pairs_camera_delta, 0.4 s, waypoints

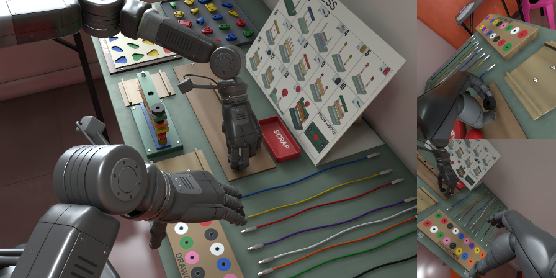R -23 121 616, 1 67 74, 86 -38 33, 96, tips 15 -12 123, 21 106 124, 4 106 125, -13 107 122, -28 104 102. L 60 43 984, 1 67 74, -28 -71 65, 26, tips 15 -23 124, 24 -63 126, 6 -65 125, -10 -40 66, -22 -39 59. Camera 784, -1 -67 -74

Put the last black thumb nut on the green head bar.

R: position x=+0 y=+0 z=+0 rotation rx=-0.1 ry=+0.0 rz=+0.0 | L: position x=-3 y=-7 z=-3 grip=-18 thumb thumb_x=+1 thumb_y=-14 thumb_z=-3 index index_x=-1 index_y=+5 index_z=-2 middle middle_x=+0 middle_y=+7 middle_z=-2 ring ring_x=+0 ring_y=+0 ring_z=-5 little little_x=+1 little_y=-1 little_z=-4
